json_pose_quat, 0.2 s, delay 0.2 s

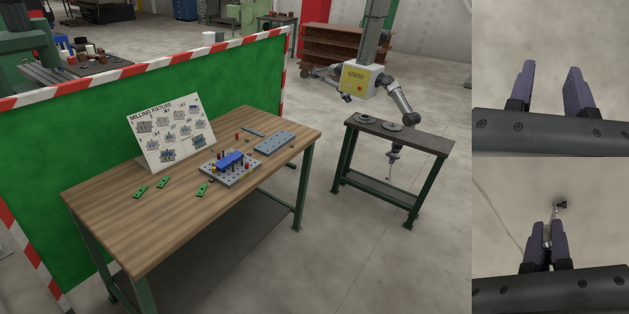R -6 -495 212, -19 -10 -98, 4 99 -11, 7. L 301 223 488, 0 -76 -65, -100 0 0, 36. Base. Camera -2423 -1284 1739, 51 65 -57, 79 -62 -1
{"right": {"position": [-0.006, -0.495, 0.212], "rotation": [0.092, -0.023, -0.994, 0.053], "gripper": 0.007}, "left": {"position": [0.301, 0.223, 0.488], "rotation": [0.299, 0.642, -0.642, 0.295], "gripper": 0.036}, "base": [0.000, 0.000, 0.000]}

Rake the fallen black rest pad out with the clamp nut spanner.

{"right": {"position": [-0.006, -0.466, 0.211], "rotation": [0.091, -0.023, -0.994, 0.052], "gripper": 0.000}}
